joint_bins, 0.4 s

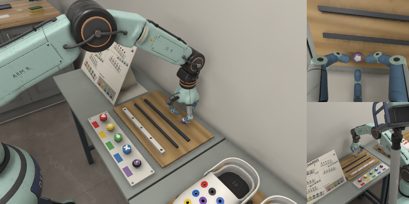R joints -2 56 62 0 55 -72, 630 24 37, -1 0 -100, 28 96 0, 40, tips 0 -28 133, 24 14 133, -24 14 133. Torso joints 287. Base. Camera 240 -521 640, 33 71 -63, 90 -43 -2

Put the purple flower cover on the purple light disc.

128 131 122 128 131 128 70 128 128 128 128 128 128 128 128 128 128 128 128 128
